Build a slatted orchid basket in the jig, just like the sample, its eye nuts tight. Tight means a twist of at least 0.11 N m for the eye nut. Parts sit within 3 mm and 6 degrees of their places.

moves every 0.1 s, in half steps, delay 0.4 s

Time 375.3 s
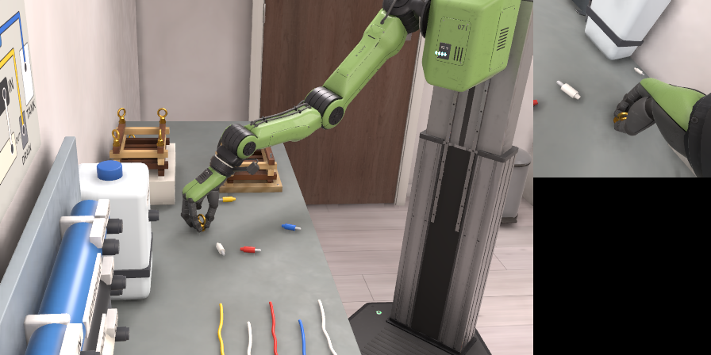C525 R469686583500600500412500452008t514534625i525556626m506556626r490540566e543630646

Rr500500497
hold
Rr500501497
R498494499e500490500
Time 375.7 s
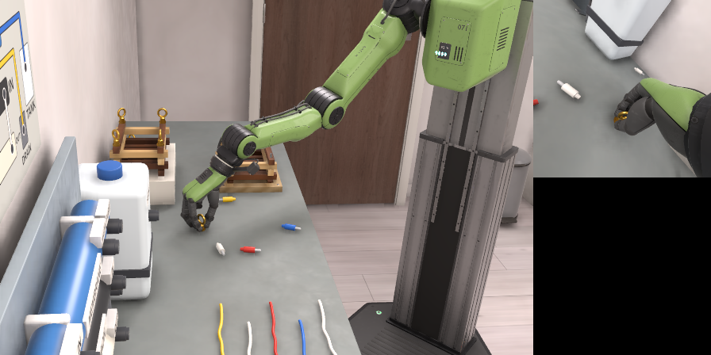C525 R469686583500600500412500452006t515536624i524556626m506557625r490540563e543630646

R498478499e500476500
R498458499m500494497r500501498e499464502
R500444500e501460503
R502452501e501460503
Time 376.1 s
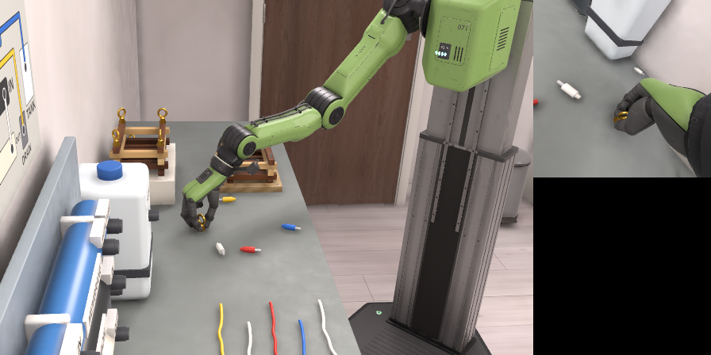C525 R469686584500600500412500452006t515536624i524556626m506558625r490541559e543630646

R500458500m499494497r500501498e500460500
R500462500e500460500
R500460500e500460500
R500466500e500458500
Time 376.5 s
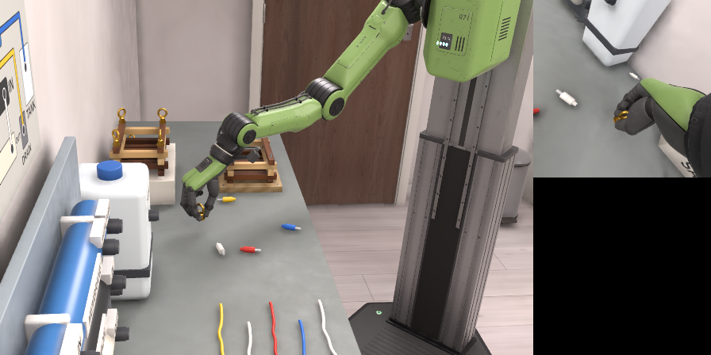C525 R469677583500600500412500452005t514537624i524556626m507558626r490542557e543624647

R500480500e501466498
Re501484498
hold
hold
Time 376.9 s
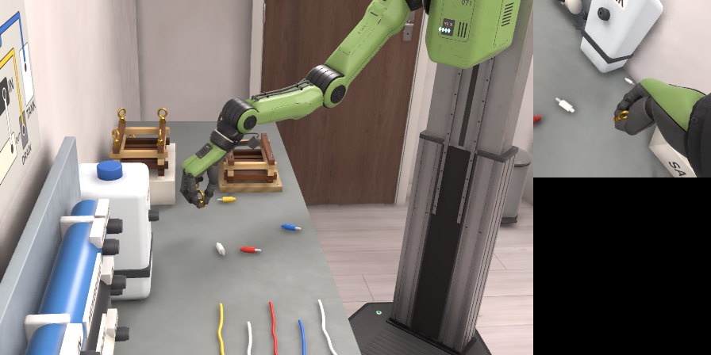C525 R469669584500600500412501452005t514537624i524556626m506557625r490543555e543616647

hold
R503494499
R510476495500498500500
R521458488502494501500
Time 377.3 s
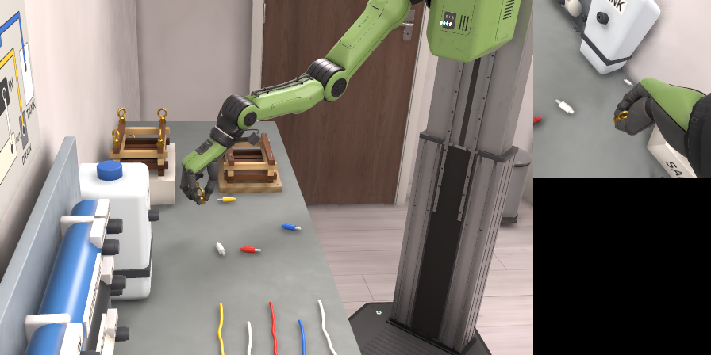C525 R469667584501600500412501452005t514537624i524556626m506557625r490543555e543611646

R548452479502486501500
R577456470502480501500
R596468469500476500500
R601476473500476500500
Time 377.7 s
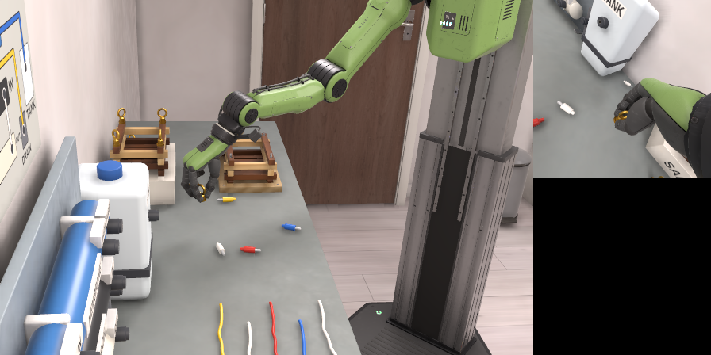C525 R470664583500600500413500451005t514537624i524556626m506557625r490543555e544612647

R606482478501474498500
R606482483499476497500
R597482490499478497500
R583482494498482499500
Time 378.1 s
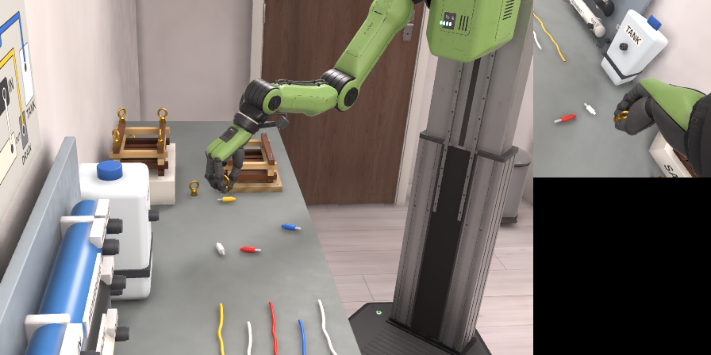C525 R487656578499600501421500439005t514537624i524556626m506557625r490543555e551618648

R550488497498488499500
R520496499
hold
R499502497501500498500
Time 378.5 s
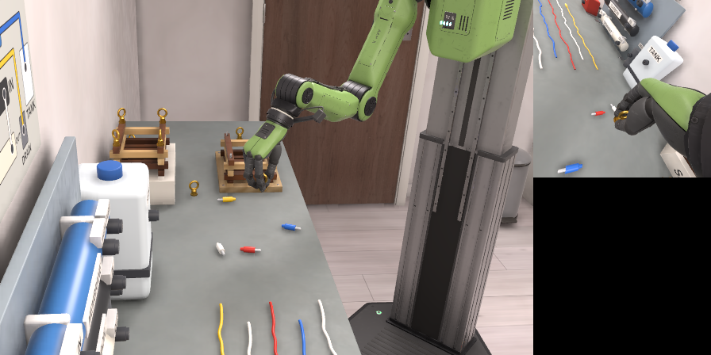C525 R507652576499600500432500427005t514537624i524556626m506557625r490543555e564625649

R501500498
B499500499
B495500491
B487500476
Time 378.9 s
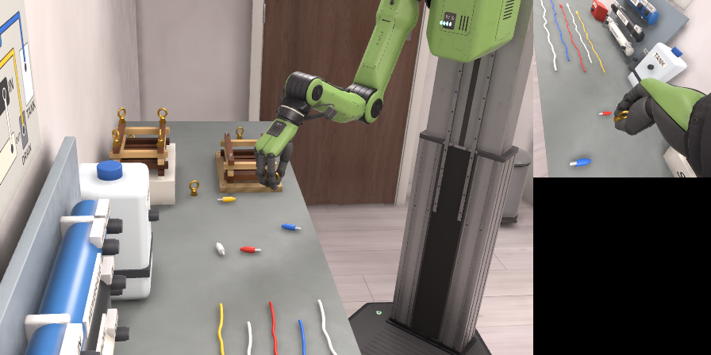C525 R512651575500600500435500424005t514537624i524556626m506557625r490543555e568627650

R499498504 B477501459
R501496509 B469502445
B464502436
B462502433
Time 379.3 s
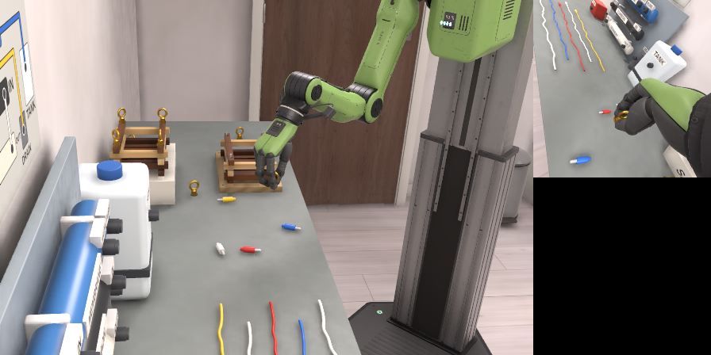C525 R511651578500600500433500425005t514537624i524556626m506557625r490543555e568627651

B463502433
R498500498500500500500t503510497m500494497 B465502438
R498500500 B471502449
R500500500 B480501464
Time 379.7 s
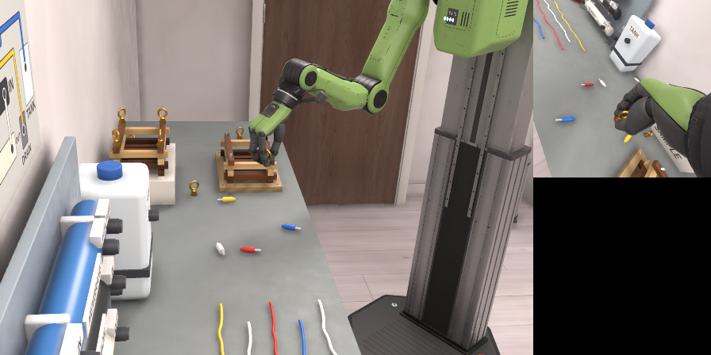C525 R507651611500600500422500438005t514537624i524556626m506557625r490543555e575627670

R498502496 B489501482
R496504492
hold
hold
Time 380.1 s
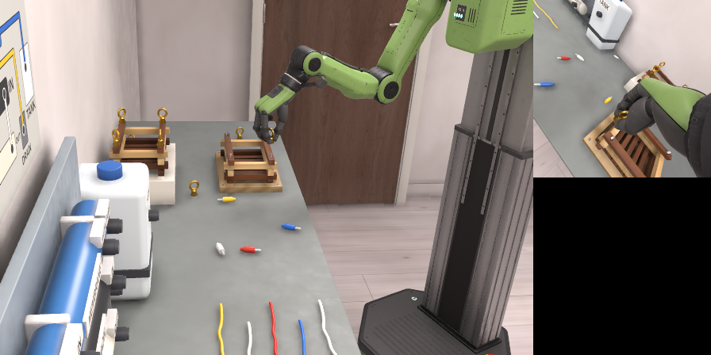C525 R510650644500600500412500452005t515536624i524556626m506557625r490543555e587627692

R500498502
hold
hold
hold
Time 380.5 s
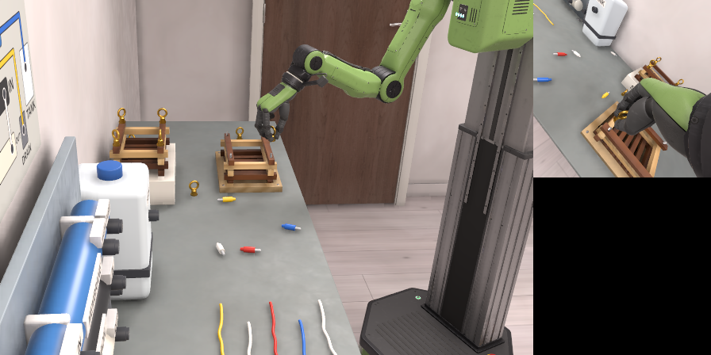C525 R510651646500600500412500453005t515536624i524556626m506557625r490543555e590627695

R500504498 B500500500
R502516504500498504500
R504530510500496508500
R504536512500496510500
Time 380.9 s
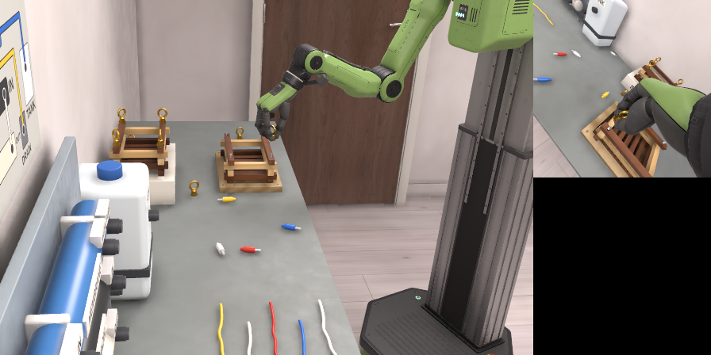C525 R510651647500600500412500453005t515536624i524556626m506557625r490543555e590627695

R502530508500496508500
R500520504500498506500
R500510502
hold
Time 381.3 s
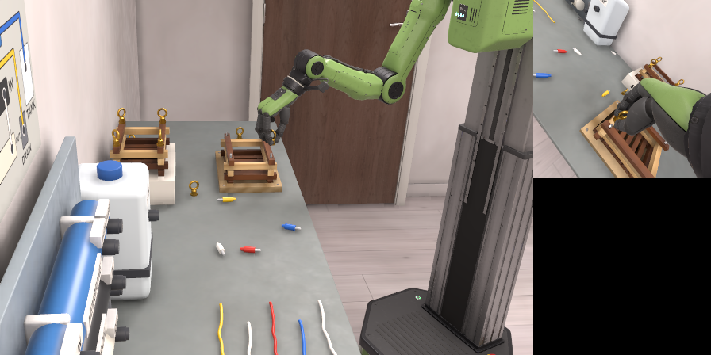C525 R510655648496600500412497452005t515536624i524556626m506557625r490543555e592628697

hold
hold
hold
hold
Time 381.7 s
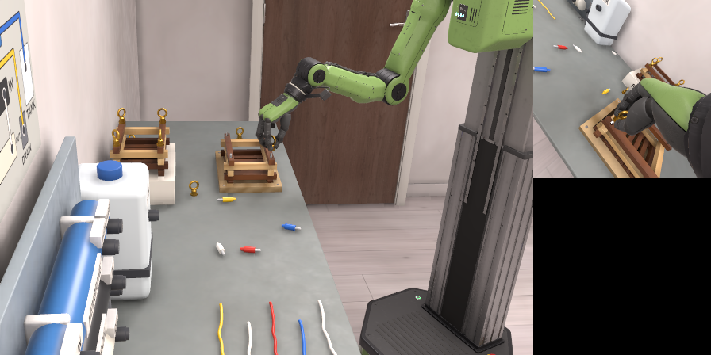C525 R510659649493600500413494451005t515536624i524556626m506557625r490543555e595630699

R500504498t501510497
R498510496500498500500
R500512496
R500512498
R500512500
R500512500
R500510500
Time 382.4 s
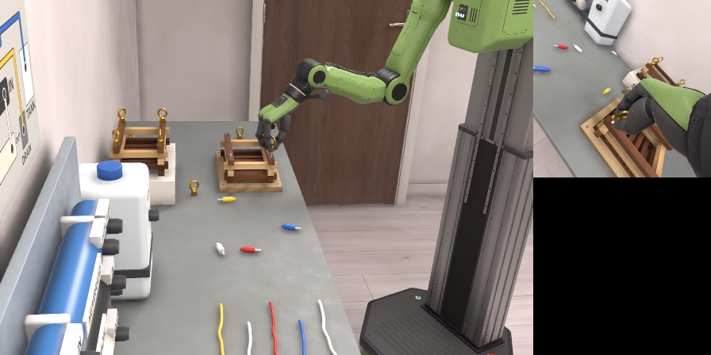C525 R510660649493600500413494450005t515536624i524556626m506557625r490543555e595630699

R500510500
R500506500
hold
hold
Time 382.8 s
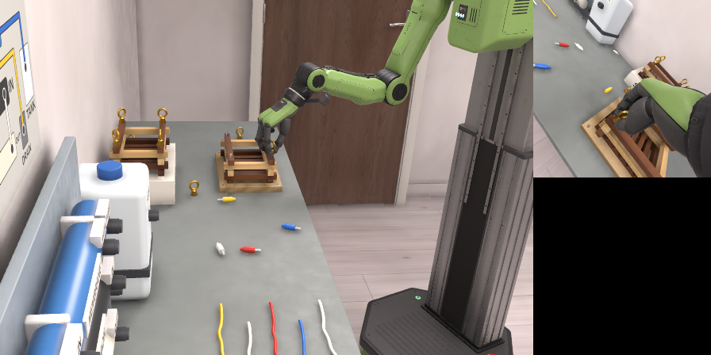C525 R510662648493600500414494450005t515536624i524556626m506557625r490543555e595630699

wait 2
Rt501505499i499497499m500497499
Rt500499500i500499500m500499500
Rt500499500i500502500m500502500
Rt500497500i500503500m500503500
Rt500496500i500504500m500505500
Rt500492500i500510500m500508500r500499503
Rt500492500i500511499m500508500r500498506
R500500500t501495500i499508499r500498507
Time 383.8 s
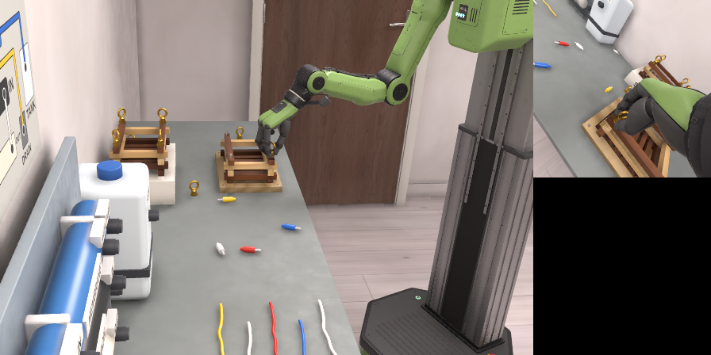C525 R510663648492600500414493450007t515535625i525557626m506557625r490543555e595630699

Ri499502500r500499506
Rr500500504
R500496500504498498500r500500503
R500492498510492494500i500499500
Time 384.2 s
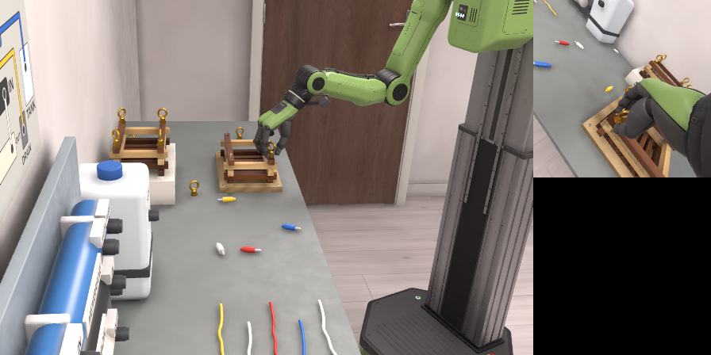C525 R510664648493600500414494450024t514527625i525566626m506566625r490542558e595630699

R498486494514488490500
R498484492520484485500
R498482492521482479500
R498484494521484475500
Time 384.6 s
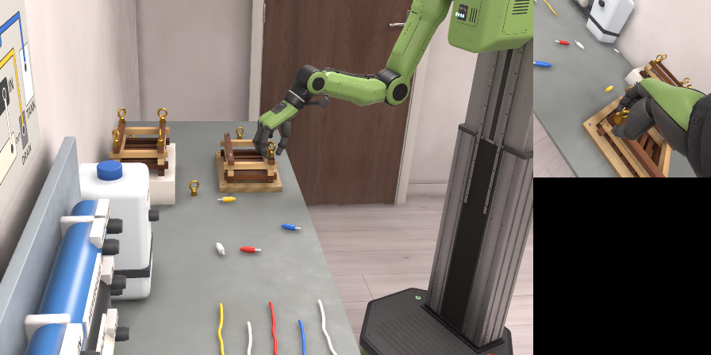C525 R510664649493600501414495449028t515525625i524569625m506568625r490541565e595630699

R496486494521486473500
R496488494521486473500
R496492494519486471500
R498494494519488471500
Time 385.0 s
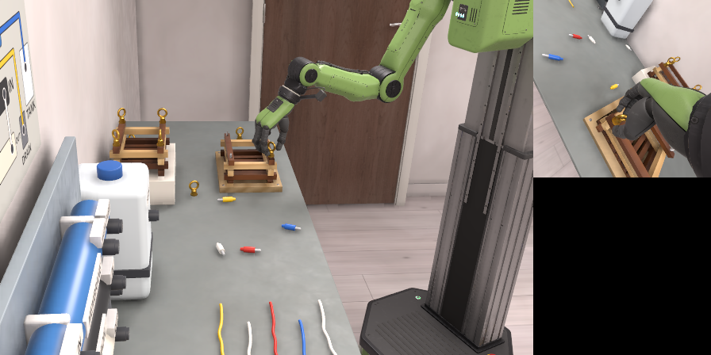C525 R510661648503599514420510441028t515525625i524568625m506568625r490540566e588626694

R498496496519488471500
R496498496517488472500
R498500496513488476500
R500500496510486484500
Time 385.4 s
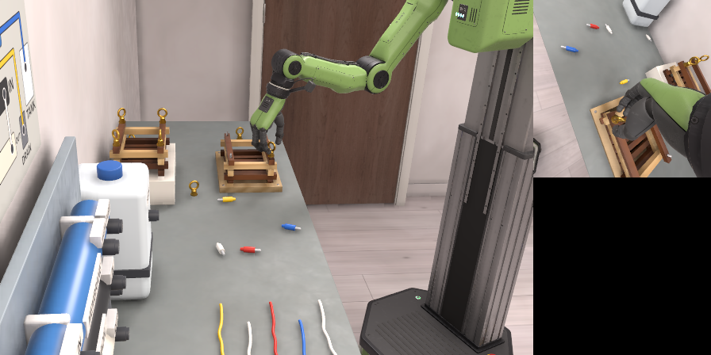C525 R510658647520593530431535436028t515525625i524568625m506568625r490540566e577617687

R502500498506488490500
hold
R500500500
hold
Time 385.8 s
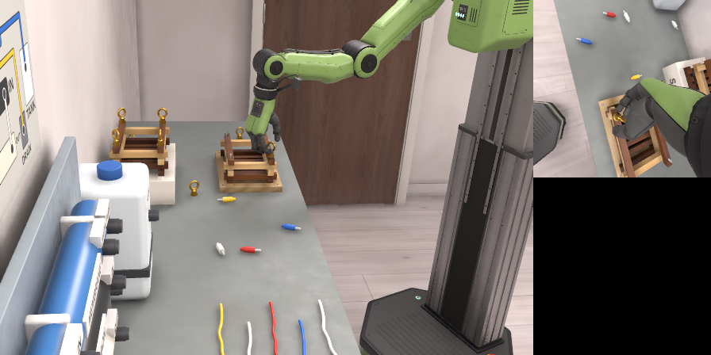C525 R510657647534583544446556437028t515525625i524568625m506568625r490540566e567604680

hold
hold
Rt501508500i497493500m498493500
Rt501514500i498493500m498492501
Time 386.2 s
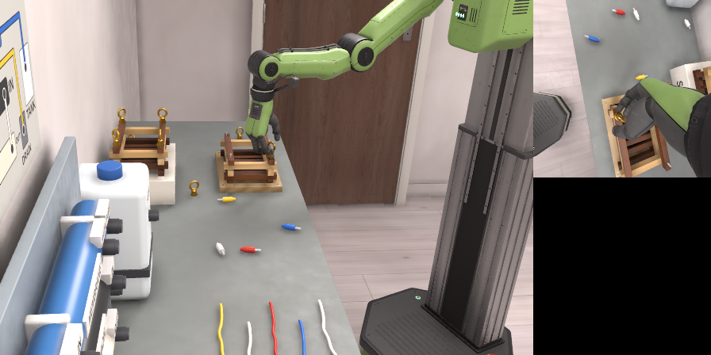C525 R510657647535580548452559436028t515525625i524568625m506568625r490540566e564600678

Ri499493500m498492501
Ri500493500m500492500
Ri499493499m500490498
Rt499505498i499493499m500489497
Rt499508497i499493499m501489496
Rt499512496i500493499
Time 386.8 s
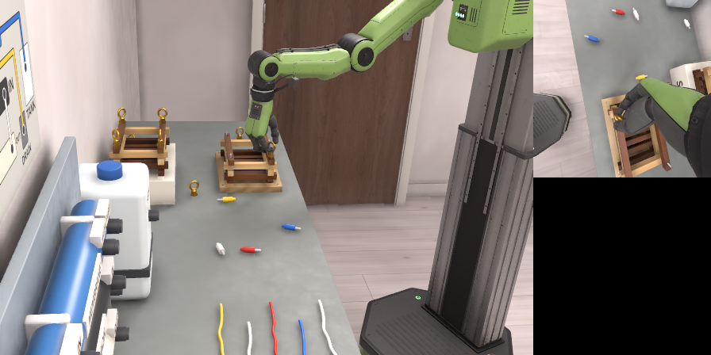C525 R510657647535580548452559436010t516536625i522561626m504561626r490540566e564601678

Rt499516495i500491498
Rt499519493i499488496
Rt499522492
hold
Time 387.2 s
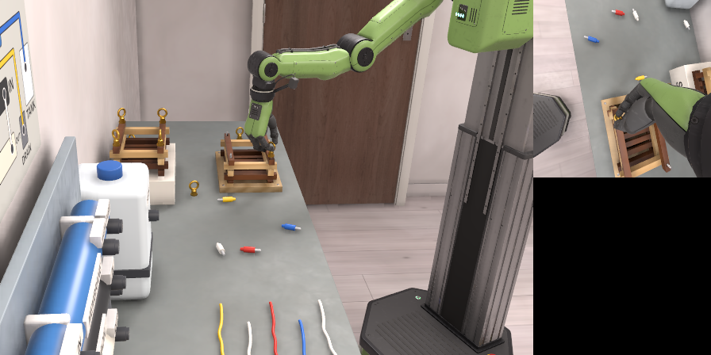C525 R510657646535581548452559435007t516536625i521557626m503557627r490540566e564600678

R502502504502504498500
R502502506502520498500t496504499
R500500508502542498500t496507498
R498500512504570498500t496510497
R496500514504594500500t497516494i500492497
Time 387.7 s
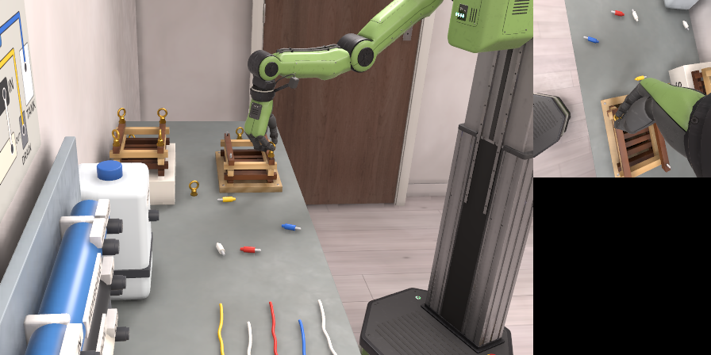C525 R510657646535581547451559435005t516537625i521556627m504557627r490540566e564601678

R496500516504606502500t498520492
R498500518502608502500t498524490m500491496
R500500516502606502500
R504502516502606502500
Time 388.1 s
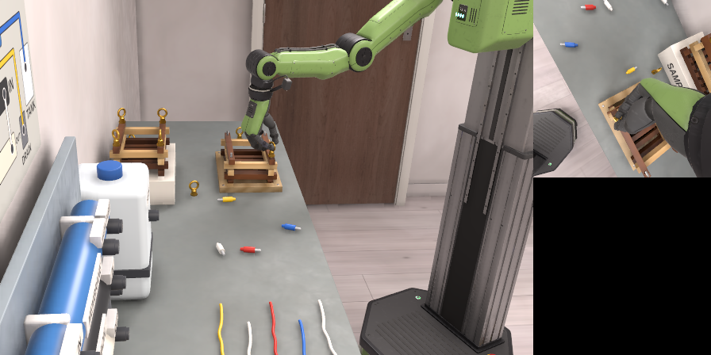C525 R510657646550580532431560458006t514534626i521554626m504557627r490540566e564601679

R506502516502606502500
R510502516500604502500
R512502514500604502500
R512502512498602502500
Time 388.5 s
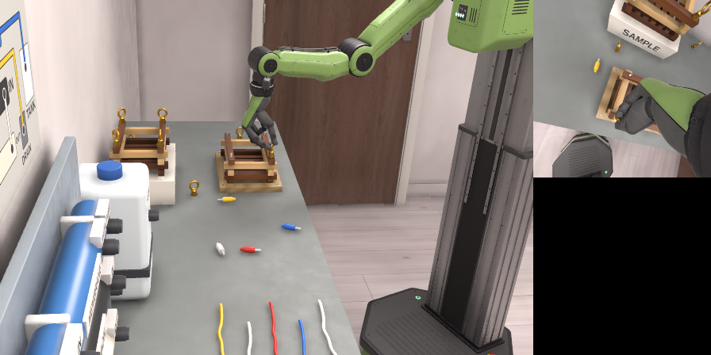C525 R509657647557582489420558519005t514536625i521555626m504558627r490540566e565605684

R514502508498602502500
R514502506496600500500t496505499
R514502504496600500500t497508498
R514502500496600500500t497513497
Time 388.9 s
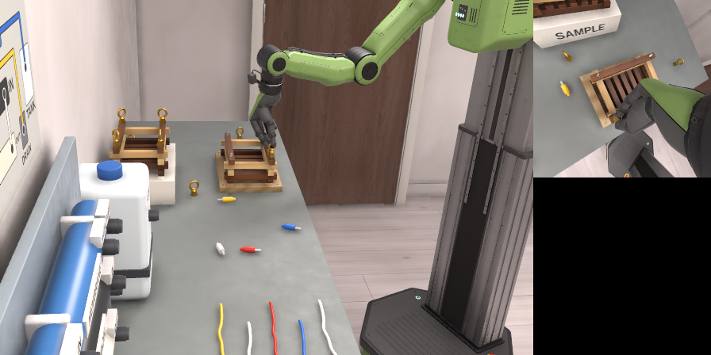C525 R509657649531583453453556568005t514536625i521555626m504557627r490540566e570612688

R516500496494598500500t499520494i500496498
R514500494494596500500t501525492i500497499
R512500492496582498500t502529489
R508500494496562498500
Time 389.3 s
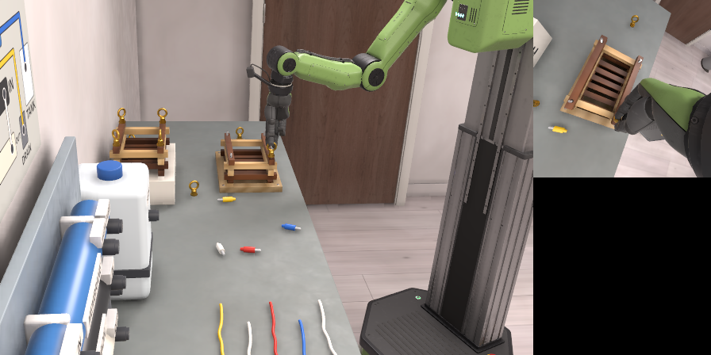C525 R509657650490581443510558581006t513533626i521551625m504556627r490540566e576617690

R504502496498534498500
hold
hold
R502502498500496500500t498503499i500496499m500493497
